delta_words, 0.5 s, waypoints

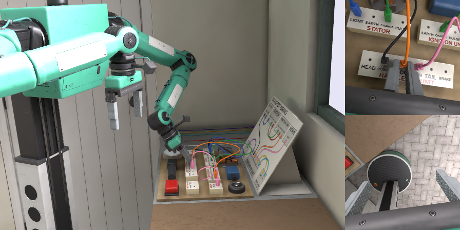R -137 296 1026, 0 100 0, -43 0 -90, 110. L 39 621 1513, 56 83 -1, -1 0 -100, 11. Base. Camera 671, -1 27 96, 100 5 0

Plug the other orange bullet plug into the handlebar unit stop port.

R right 1 L right 1 down 3 close 11 B500500500
